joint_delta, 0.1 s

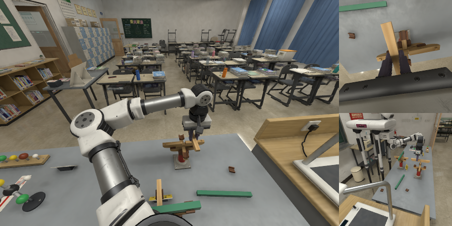R joints -38 102 74 120 71 96 95, 602 -162 274, 0 -1 -100, 0 100 -1, 17. Torso joints 675. Base. Camera 256 -10 682, 80 -9 -59, -11 -99 0

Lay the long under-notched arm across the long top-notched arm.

R460476522520530489534483 B500500500
